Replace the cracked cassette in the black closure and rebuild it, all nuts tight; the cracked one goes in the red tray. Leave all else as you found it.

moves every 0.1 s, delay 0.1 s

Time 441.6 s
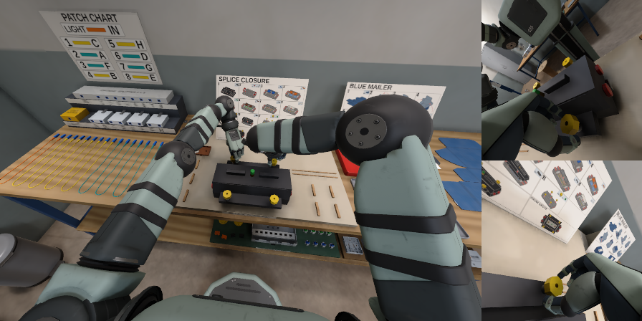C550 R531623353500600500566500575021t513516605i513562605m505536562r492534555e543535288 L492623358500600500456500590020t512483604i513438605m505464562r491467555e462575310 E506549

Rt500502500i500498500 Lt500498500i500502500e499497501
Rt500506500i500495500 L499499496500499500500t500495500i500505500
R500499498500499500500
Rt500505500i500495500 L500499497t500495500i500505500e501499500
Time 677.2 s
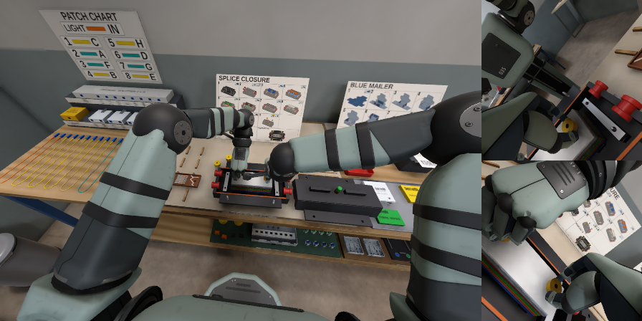C550 R523623334499600500510500599010t513523604i513554605m505537553r492536547e567532285 L495623335499600499510501599010t513477604i513447605m505462553r492464547e466546302 E506549

hold
Rt501507498i501493498 Lt500493499i501505499
R500499498t500499500i500499500 Lt500501500i500501500
R500499498500499499500i500501500 L500500499i500499500
Rt500499500 L499500500
R500500498t500499500i500500499 L499499500501499499500t500500499i500499500
R500500498500499500500i500500499 L499499500t500501500i500499500
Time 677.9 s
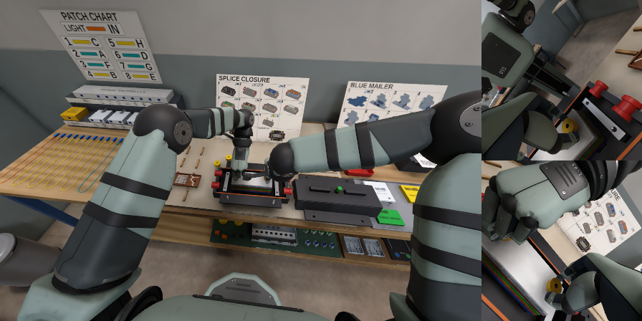C550 R523622333500600500509500600013t513522604i512556606m505537553r492536547e567532285 L495623336500600499510501599013t513479605i513445605m505462553r492464547e466546303 E506549

R500500498500498500500t500495500i500504500 L500499499500498500500t500505500i500495500
R500499499500497500500t500496500i500506500m500499504r500499504 L500499499500496500500t500504501i500494500m500501504r500501504
R500499499500488501500m500499506r500498505 L500499499500487500500m500500505
R499499499500472501500i500502500m500499506r500498506 L499499499500472500500i500498500m500500505r500501504
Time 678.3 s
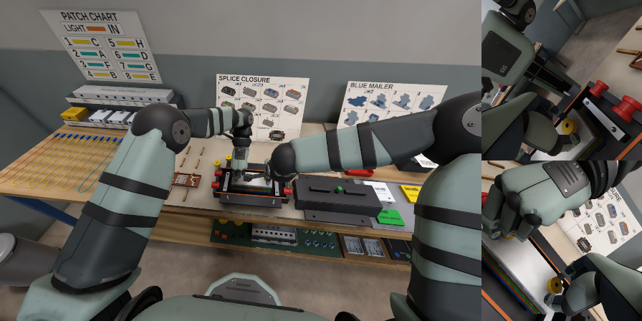C550 R523623333500600500505500600018t513518604i512561605m505537555r492535549e570532285 L495623336500600500505500600019t513483605i513439605m505463555r492465549e464546303 E506549

R500500499500459500500m500500505r500499505 L499500499500460500500m500500505r500501505
R500500499500452500500i500499500e551522491 L499499500500453500500t500500499m500501504
R500500499500450501500m500500502 L499499499500450500500m500501503r500501503
R500500499500449501500 L499499499500449499500m500500502e446497497
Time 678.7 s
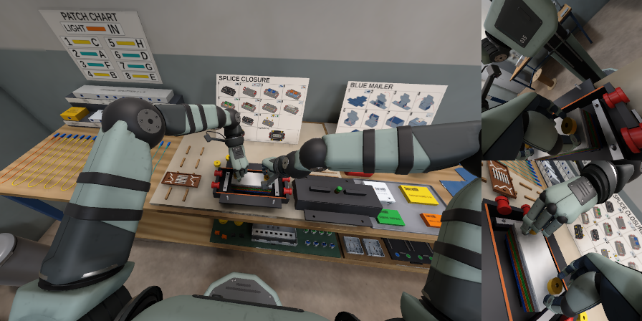C550 R523623333501600499457501590019t513518604i512562605m505536561r492533555e585537282 L495623336500600500457500590020t513483605i513438605m505463560r492466554e451544304 E506549

R499500499500448501500m500500501 L499498499500450499500r500500501
R499499500500448500500 L498498500500450500500
R500499500500448500500 L498499500500450500500
R500499499500448500500 L499499499500450499500e465500488
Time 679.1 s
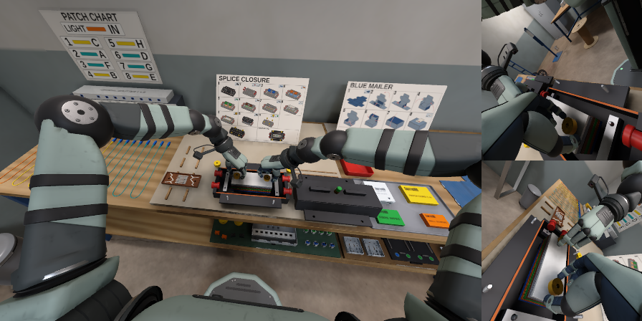C550 R523623334501600500404501529019t513518604i512562605m505536562r492534555e590543283 L495623336499600500405499530020t513483604i513438605m505463562r492466555e426542300 E506549

R499500498500448501500 L500499499501450499500
R499499499500449501500 L500499500501449500500
R500499499499449500500 L500499499500449500500
R500499498500449500500 L501499499500450499500e513489498
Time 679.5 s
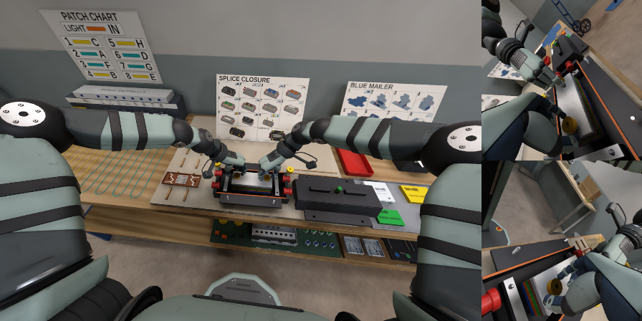C550 R523623334500600500410500456019t513518604i512562605m505536562r492534555e573544291 L495623336499600500409499458020t513483604i513438605m505463562r492466555e420539295 E506549

R500499498500449500500 L501499499501450499500
R500499498500449500500 L501499499501450500500
R500499498500453500500 L502498498500453500500
R501499498500460500500 L502499498500460500500
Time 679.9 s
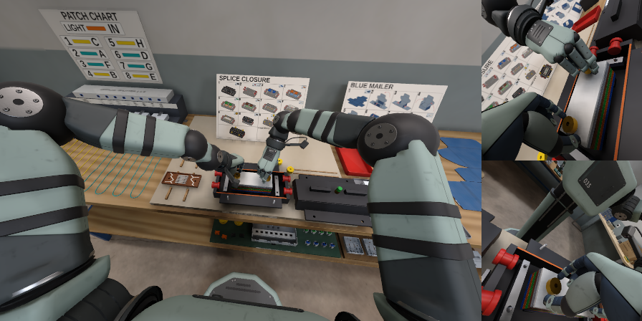C550 R523622334500600500455500411019t513518604i512562605m505536562r492534555e557545295 L495623336500600500451500413020t513483604i513438605m505463562r492466555e430533295 E506549

R501499498500472499500 L502499499501472500500
R500500498500487499500 L501499499501486500500
hold
R500499499
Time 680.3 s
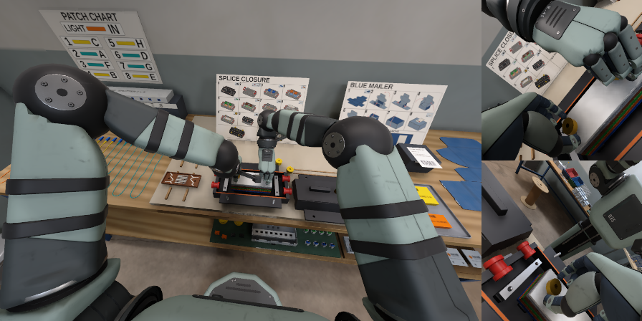C550 R523623333500600500496500400019t513518604i512562605m505536562r492534555e545547295 L495623336500600501491501400020t513483604i513438605m505463562r492466555e446529295 E506549

L500500499
hold
hold
L501501499
hold
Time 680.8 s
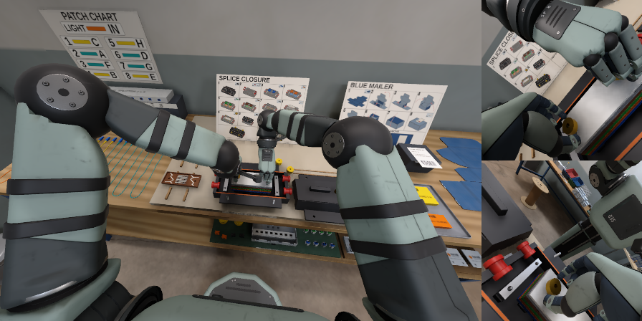C550 R523622333500600500495500400019t513518604i512562605m505536562r492534555e545547295 L495623336500600500491500400020t513483604i513438605m505463562r492466555e446529295 E506549

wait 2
Rt500503500i500497500 Lt500497500i500503500
R501500499t500504500i500495500 Lt500496500i500505500
Rt500504500 L500499498499501500500t499496500
Rt500504500i500495500 Lt499497500i499505500
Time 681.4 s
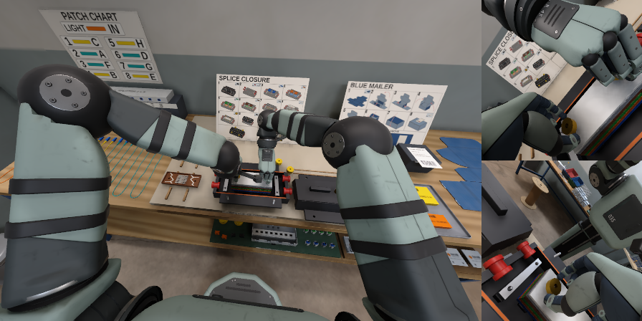C550 R523623334500600500495500400015t513520604i512559605m505536562r492534555e545547295 L495623336500600500491500400015t513480604i513442605m505463562r492466555e446530295 E506549

R500499499500501500500t500504500i500495500 Lt500497500i500505500
Ri500495500 L501499498500501500500t500497500i500501500e497504503
R500499499500503500500t500501499i501497499 L501499498501503500500t500497500
R500500499500507500500t500506499i501492498m500500499r500500499 L500499499501506500500t500496500
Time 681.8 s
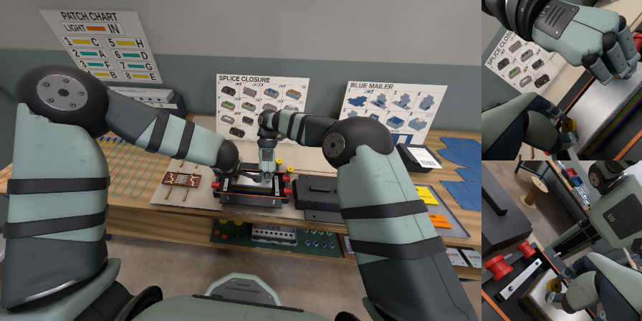C550 R523622334500600500494500400011t513523605i512556606m505536562r492534555e545547295 L495623336500600500490500401012t513478604i513444606m505463562r492466555e445530295 E506549

R500500499500520500500t501511497i502488496m500500497r500500497 L499499500500520500500
R500500499500535500500t501512497i502487496 L499500500500534500500i501507498
R500500499500545500500t502513496i502487496m500500497 L499500500500544500500t500493498i501511497m500500498r500500498
R501500499501549500500t502512497m500500497r500500498 L499500500500549500500t500488496i502515496m500500497
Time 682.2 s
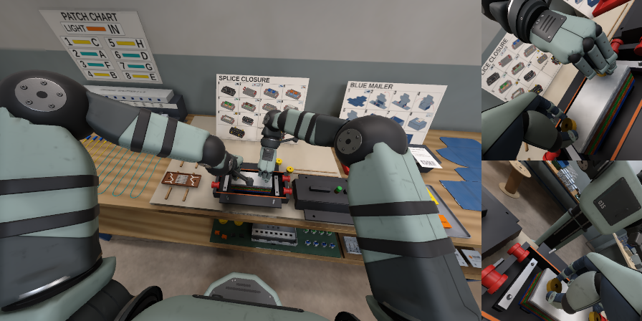C550 R523623334500600500467500406009t512524604i513554605m505536560r492534553e553546295 L495623336500600500464500407010t513476605i513443605m505463562r492466555e435532296 E506549

R501500499501551500500r500500498 L499499500500551500500r500500497
R501500499500551500500m500500497r500500498 L499499500501551500500m500500497e478520504
R501500499500551500500 L499500500501551500500r500500498
R501500499500551500500t503512497m500500497r500500498 L500500500500551500500t499489497m500500497r500500498
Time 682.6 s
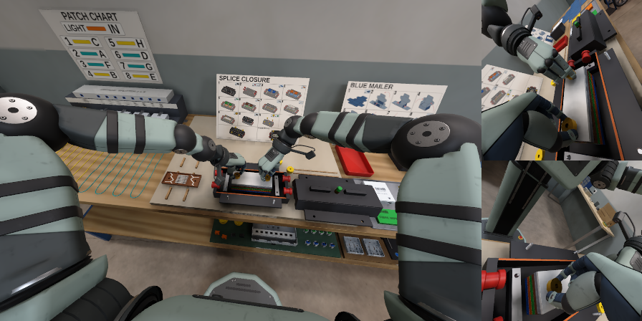C550 R523623334501600500413500451009t512524604i513554605m506536556r492534550e574543291 L495623336500600500412499453009t514475604i513445605m506463559r492466552e420539296 E506549

R501500499500551500500 L500500500500551500500
R501500499500551500500 L500500500500551500500m500500497r500500498
R500501499501551500500m500501499r500501499e519498486 L500500500500551500500
R500500498501551500500 L500500500500551500500m500500498r500500498
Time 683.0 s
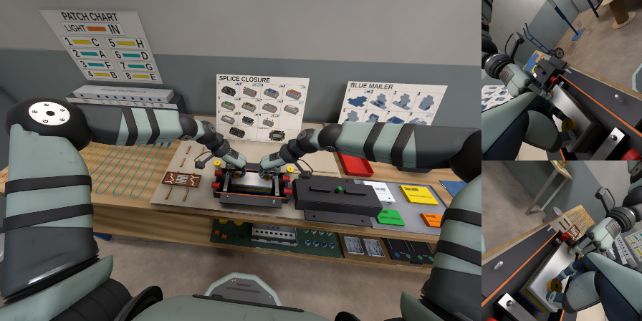C550 R523622334500600499405500532009t512524604i513555605m506536554r492534549e591542281 L495623336500600500406500533009t514476604i513445605m506463555r492466550e431542301 E506549

R500500498500551500500 L500500500500551501500
R500500498500551499500 L500501499500551501500t498488496m500499498r500499498
R500500498500551499500t503512497r500501499e463482510 L500501499500551500500
R500500499500550499500 L500501499501550500500
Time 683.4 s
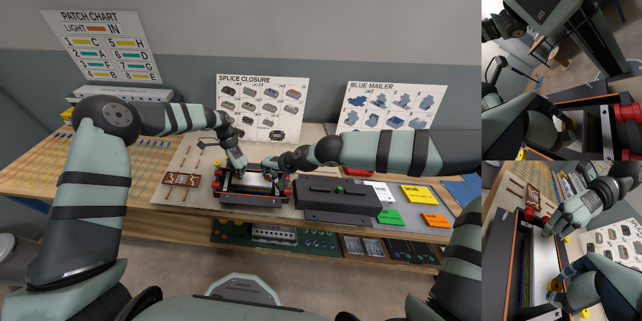C550 R523622334500600499444500583009t512525604i513555605m506537553r492535548e587537280 L495623336500600500444500583009t514476604i513445605m506463554r492466548e446543304 E506549

R500500499501544499500 L501501499501545501500
R499500499501536499500 L501500499500536501500r500499500
R499500499500521499500 L501500499500521501500
R500499499500508500500
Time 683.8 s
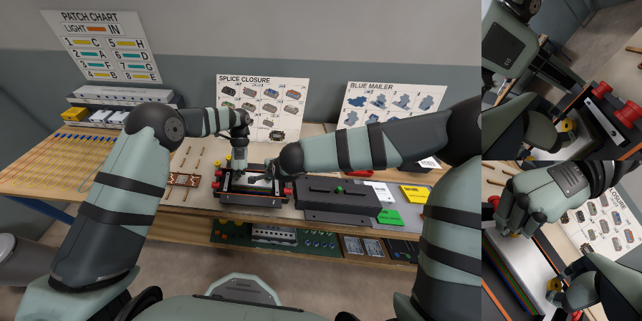C550 R523623334500600500503500600009t513524604i513555605m506537553r492536547e568531284 L495623336500600500503500600010t513476604i513445605m506462553r492465547e464546303 E506549

hold
hold
hold
hold
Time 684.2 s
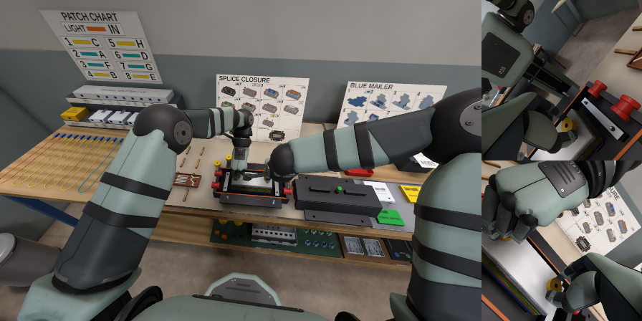C550 R523623334500600500510500600009t513524604i513555605m506537553r492536547e566531285 L495623336500600500510500600010t513476604i513445605m506462553r492464547e466546303 E506549

R500500499t501506498i500493498 Lt499494499i501507499
Rt501500500i500499500 Lt500499500i500501500
Rt500499500i500501500 Lt500501500i500499500
hold
R500500499500499500500t500499500i500501500 L500500498500499500500t499501500i500499500
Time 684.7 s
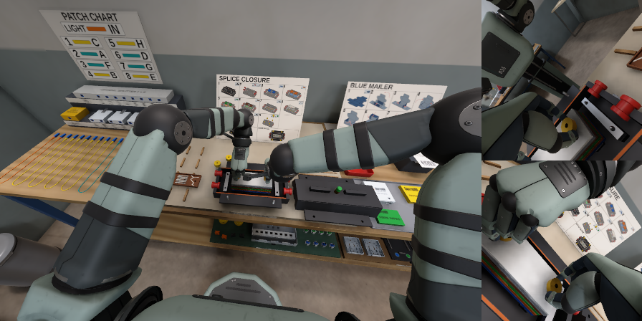C550 R523623334500600500510500600011t513523604i513556605m506537553r492536547e566531285 L495623336500600500510500600011t514477604i512444606m506462553r492464547e467546303 E506549

Ri500501500 Lt500501500
R500499498500497500500t500495500i500505500 L499499498500497500500t500505500i500495500
R500499498500493500500t500495500m500499504r500499504 L500499499500494500500t499506500m500501504r500501504
R500499499500480500500i500503500m500499506r500498505 L500499499500482500500t499504500m500502506
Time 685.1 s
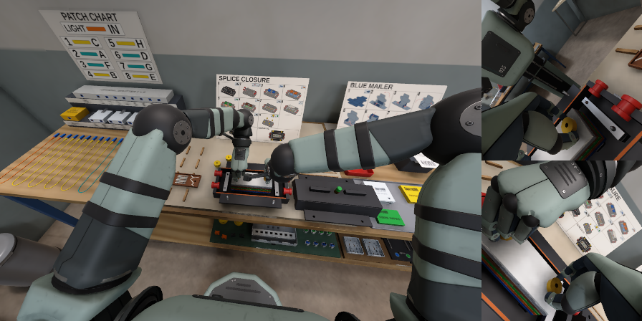C550 R523623333500600500508500600014t513521604i513558605m506537553r492536547e566531284 L495623336500600500508500600015t513479604i512442606m506462553r492464547e466546303 E506549

R500500499500465500500m500499506r500498505e545513494 L499500499500469500500i500499500m500501506r500501505
R500500499500455500500m500500505r500500505 L499499499500460500500m500500505r500501504
R500500499500450500500 L500499499500456500500m500500504r500501504
R500499500500448501500m500501502r500500502 L499498499500455499500
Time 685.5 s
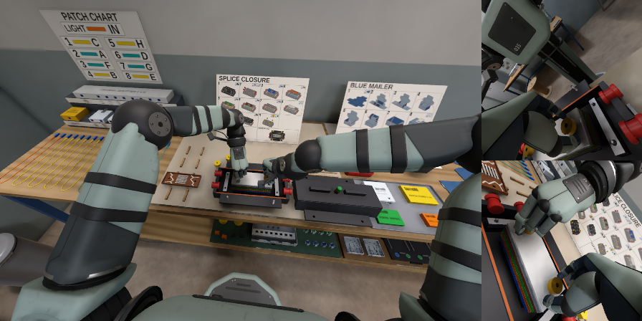C550 R523623333500600500457501590019t513517604i513561605m506536560r492534554e586537281 L495623336500600500462500592020t513483604i512438606m506464560r492466554e450544304 E506549

R499499499500448501500 L498499499500455499500e451499498
R499499500500448501500m500500501 L498499500500456500500
R499500500500447500500 L498499500500456500500
R500500500500448500500e481510518 L499499499500455499500
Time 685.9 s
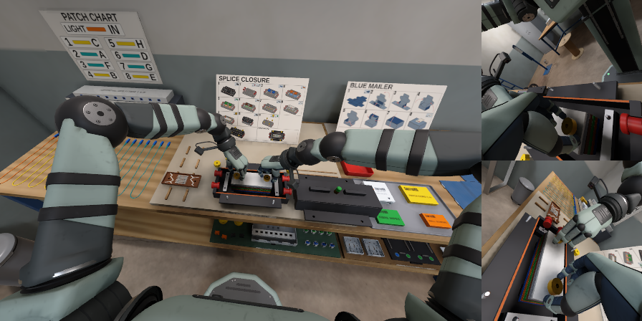C550 R523623334500600500411500545019t513517604i513561605m506537562r492534555e591541281 L495624336500600500418500557020t513483604i512438606m506464562r492466555e435543303 E506549

R500499499500448500500 L500499499500455499500
R499499498500448501500 L500498499500455500500
R499499498500448501500 L500498499500455500500e481499491
R500500498499449500500 L500499499501455500500
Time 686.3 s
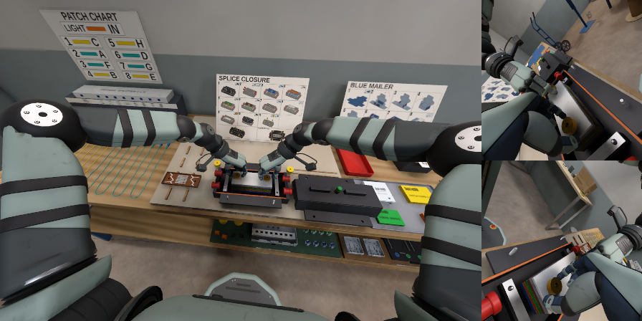C550 R523623334500600500404500472019t513517604i513561605m506536562r492534555e580543288 L495623336500600499400500496020t513483604i512438606m506464562r492466555e422542298 E506549

R500499499500449499500 L500500499501455500500
R500499498500448500500 L500499499500455500500
R500499498500449500500 L501499499500457499500
R501499498500456500500 L502499499501462499500
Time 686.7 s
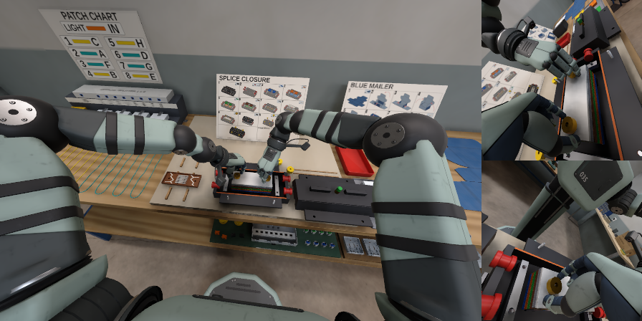C550 R523623334500600500457500410019t513517604i513561605m506536562r492534555e554546295 L495623336500600499428499430020t513483604i512438606m506464562r492466555e424537295 E506549

R501499498500465500500 L502499498501469500500
R501499498500480500500 L502498498500482500500
R501499499500493499500 L501499499500493500500
hold
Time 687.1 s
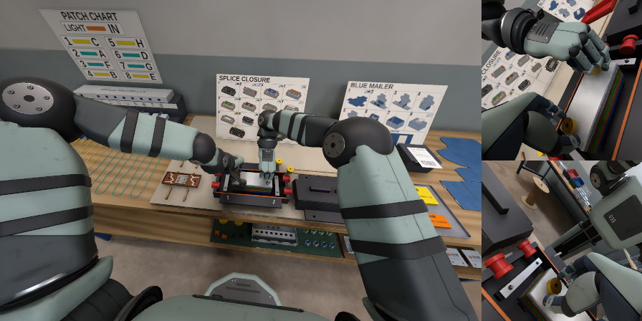C550 R523623334499600500498500400019t513517604i513561605m506536562r492534555e545547295 L495623336500600500457500410020t513483604i512438606m506464562r492466555e432533296 E506549

R500500499
hold
hold
R501500498
hold
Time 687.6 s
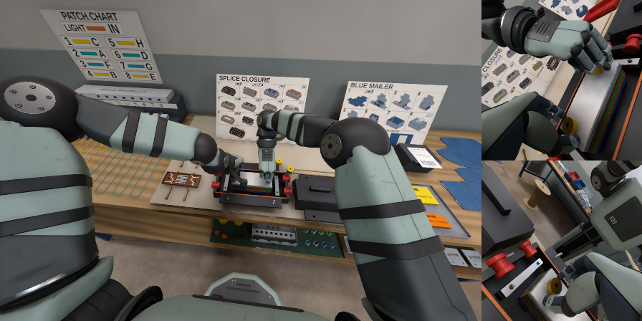C550 R523623334500600500498500400019t513517604i513561605m506536562r492534555e545547295 L495623336500600500459500409020t513483604i512438606m506464562r492466555e433533296 E506549

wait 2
Rt500504500i500496500 Lt500497500i500505500
Rt500505500i500495500 L501499498t500495500i500506500
Rt500505500i500495500 Li500507499
R500499498t500504500i500495500 L501499498500501500500t500496500i501507499
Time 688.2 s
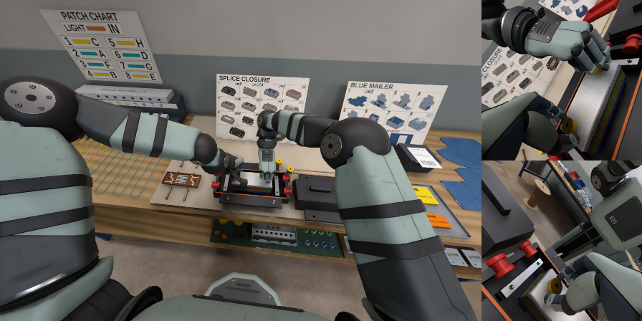C550 R523623334500600500498500400013t513521604i513557606m506536562r492534555e545547295 L495623336500600500459500409013t513479604i512443606m506464562r492466555e433533296 E506549

R500499498500501500500t500504500 Lt500496500i500502499
Rt500504500i500500499 L500500498500501500500t500499500i500501500
R501499499500503501500t500504499i501495499 L500500498500503500500t501497499i501506499
R501499499500507501500t500508497i501490497m500500498r500501498 L500499499500506500500t501492498i502511497m500500498r500500498
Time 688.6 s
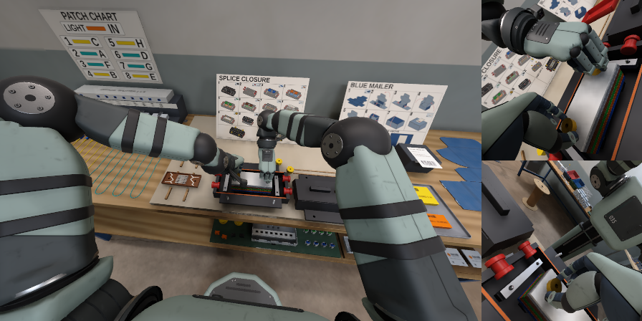C550 R523623333500600500497500400011t513523605i513556605m506536562r492534555e545547295 L495623335500600500457500410012t513478604i512443606m506464562r492466555e432533295 E506549

R500499498500520500500t501512496i502485496m500500497r500500497 L500499499500518500500t501489497i502515496m500500497e479511502
R500500498500535500500 L500500499500531501500r500500497
R500499499500545500500m500500497r500500498 L499499499500539501500t500493499i501510498m500500497
R501499499500550500500t502512497r500500498 L500499499500543500500t500492498i502511497r500500498
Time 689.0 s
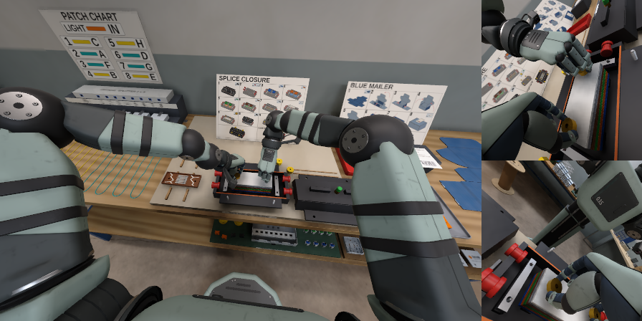C550 R523623333500600500461500408009t512524604i513554605m506536559r492534552e553546295 L495623335500600500431500428009t514476604i512445605m506464559r492466553e425536296 E506549

R501500499501551500500m500500497r500500498 L500500499500545500500t499491498i502512497m500500497r500500498
R501500499501552500500r500500498 L500500499500546500500t499490497i502514496r500500498e499514508
R501500499500551500500 L500500499500545500500t499491497i502512496m500500497r500500498
R501500499500551500500i501488497m500500497r500500498e544500481 L500500500500545500500t499490497i502513496r500500498
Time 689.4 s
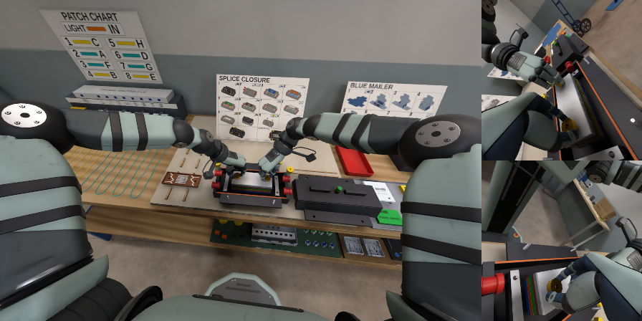C550 R523623334500600500406500466009t512524604i513554605m506536556r492534550e578543289 L495623336500600500400500492009t514476604i513445605m506464556r492466550e420543298 E506549

R501500499500552500500 L500500499500545500500m500500498r500499498
R501500498500552500500 L500500499500545500500m500499498
R501500499500552500500t503512497i502487496m500501499r500501499 L500500499500545500500
R500500499500551499500 L500501499500545501500r500499499
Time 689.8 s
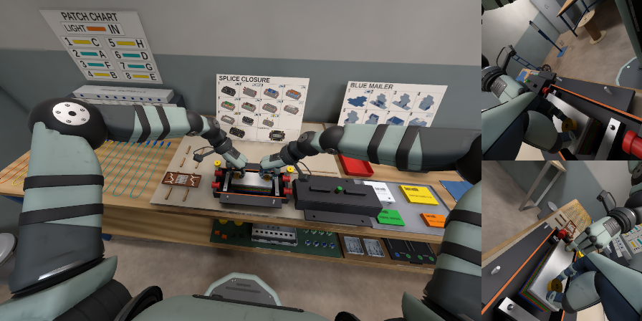C550 R523623334500600499408500540009t512524604i512555606m506537553r492534548e590541281 L495623336500600500416500554010t514476604i513445605m506463553r492465548e434543303 E506549

R500501498500551499500e494490498 L500501499501545501500
R500500498501552499500 L500500499501545500500
R500500498501552499500t502511497r499501499 L500501499500545500500
R500500499500550499500 L500501498500544501500
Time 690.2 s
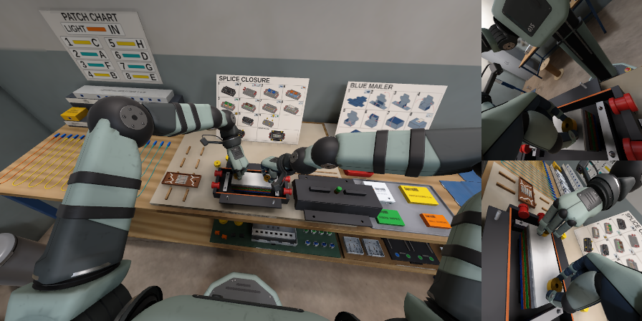C550 R523623333500600500451500587009t513525604i512556606m506537553r492535548e587537280 L495623336500600500458500591010t514476604i513445605m506463553r492465547e449544304 E506549

R500500499500544499500 L500501498500539501500
R500500499501536499500 L500501498500531500500
R500499498501521499500 L500501499500518500500
R500499498500508500500
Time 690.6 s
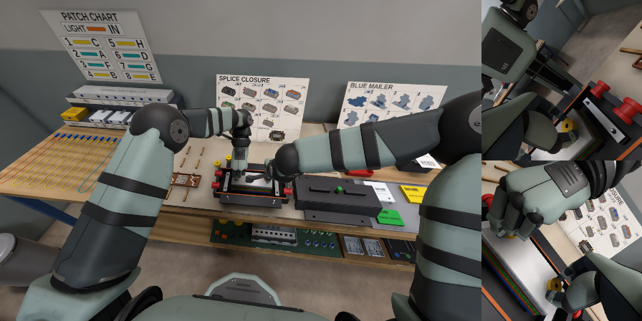C550 R523623333500600500509500600009t514525604i512555605m506537553r491536547e566530284 L495623336500600499509501600010t514477604i513446605m506463553r492465547e467546303 E506549

hold
hold
R500500499t500508498i501490497 Lt498492498i502510497r500499500
Rt500503499i501496499 L500500498501499500500t499497499i500503499r500499500
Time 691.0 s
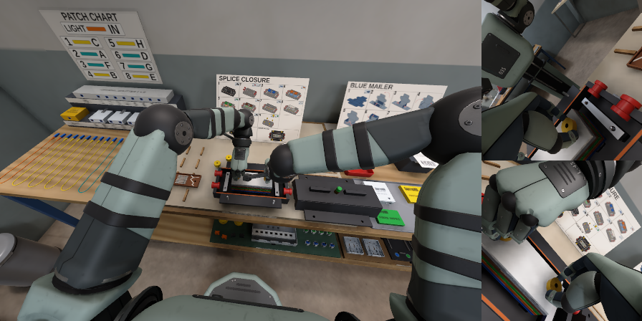C550 R523623333500600500510500599009t514524604i512555605m506537553r491536547e565530284 L495623336500600499510501599010t514477604i513446605m506463553r492465547e467546303 E506549

Rt500499500i500501500 Lt500501500i500499500r500501500
Lr500501500
R500499499500499500500i500501500 Li500499500
R500499499500498500500t500499500i500501500 L500500499500498500500t500501500i500499500
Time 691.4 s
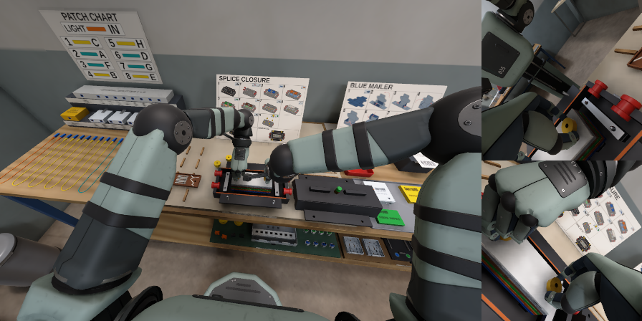C550 R523623333500600500510500600012t514523604i512557606m506537553r491536547e565530284 L495623336500600500510500600013t514478604i512444605m506463553r492465547e467546302 E506549

R500500499500497500500t500497500i500503500 L500500499500497500500t500503500i500497500
R500500499500494500500t500494500i500505500m500499503r500499502 L500499499500493500500t500505500i500496500
R499500499500481500500t499495500i500504500m500500505r500498505e527508498 L500499499500480500500t500503500i500496500m500500501r500500501
R499500499500466500500t499497500i500502500m500500505r501498505 L499499499500465500500m500501505r500501504
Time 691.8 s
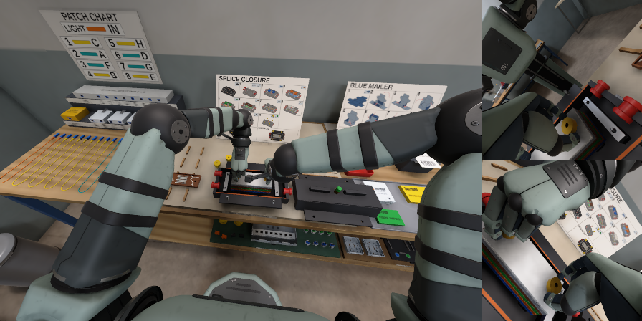C550 R523623333500600500496500600019t513518604i512561606m506537556r491535549e570531284 L495623336500600500496500600018t514482604i512440605m506463553r492465548e463546303 E506549

R500500499499456500500m499500505r501499505 L499499499500455500500t499500500m500500505r500501505
R500499499500452500500m499500504r500500504 L500499499500451500500m499500505r500501505
R500499499500451501500m500500503 L499499499500450500500t499500500m499500505r500500504
R499499499500450501500 L498499499500449500500
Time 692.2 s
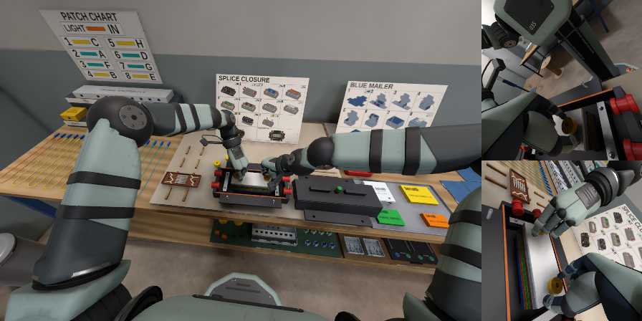C550 R523623333501600500436501577020t513517604i513562606m505537561r491534555e588538280 L495623336499600500434500575019t513482604i512439605m505463559r492466554e443543304 E506549

R499500499500449501500m500500501r500500501 L499498499500449499500m500500502r500500502
R500499499500450501500e498513511 L499498499501450499500m500500501e453501490
R500499499500450500500 L499499499501450500500m500500501
R500500499500450500500 L499499499500449500500
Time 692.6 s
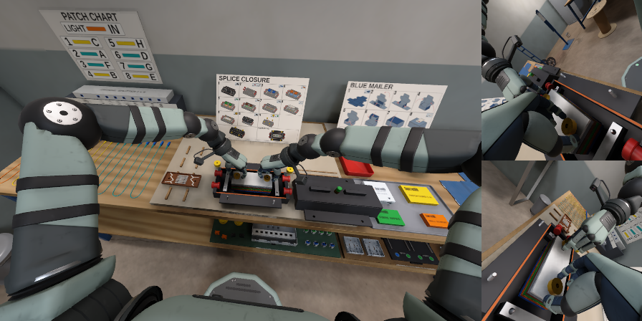C550 R523623334500600500403500524020t513517604i513562606m505537562r491534555e590542282 L495623336500600500402500521019t513482604i513438605m505464561r492466555e428543300 E506549

R500500499500450500500 L500499499500449499500
R500499499500451500500 L500499499501450499500
R500499499500451500500 L501499499501450500500
R500499498499452500500 L501498499500451500500
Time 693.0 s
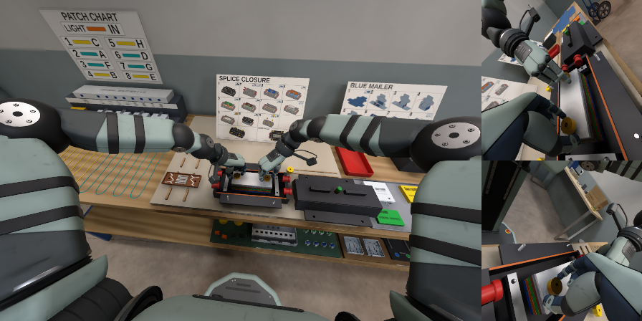C550 R523623334500600500411500454020t513517604i513562606m505537562r491534555e577543289 L495624335500600500413499450019t513482604i513438605m505464562r492466555e419540296 E506549

R500499498499457500500 L502499499500456499500e529487502
R500499498500466500500 L502499499501465499500
R500500498500480500500 L501499499501480500500
L501498499501492500500
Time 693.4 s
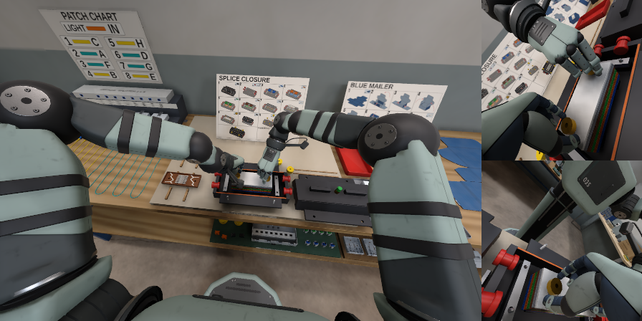C550 R523623334500600500449500414020t513517604i513562606m505537562r491534555e560545294 L495623335500600500454500411019t513482604i513438605m505464562r492466555e430534296 E506549

hold
hold
Rt500502500i500497500 L500500499t500499500i500502500
R501499499t500505500i500494500 L500500498499501500500t500496500i500505500
R501499499500501500500i500494500
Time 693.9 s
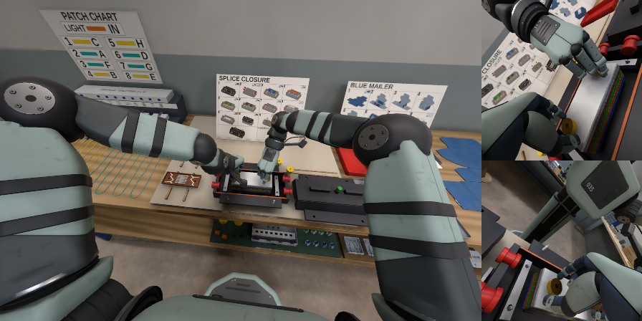C550 R523623333500600500452500413019t513517604i513561606m505537562r491534555e558545295 L495623335500600500457500410018t513482604i513439605m505464562r492466555e432533296 E506549

Rt500504500i500493500 Lt500496500i500505500
Rt500504500i500497500 Lt500497500i500501500
R500499499500501500500t500502500i500499499 L500500498500501500500t500497501
R500499499500503500500t500504499i501492498 L500500498500503500500t500497501
